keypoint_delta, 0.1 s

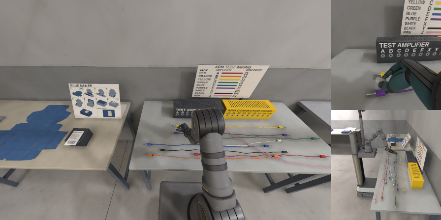R 92 694 511, -62 72 31, 45 1 89, 1, tips 13 30 104, 13 50 105, 6 37 53. Base. Camera 761, 0 70 71, 100 0 0

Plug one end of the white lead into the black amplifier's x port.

R543495504526503540529503528t501510497i502492498m500500500 B500500500
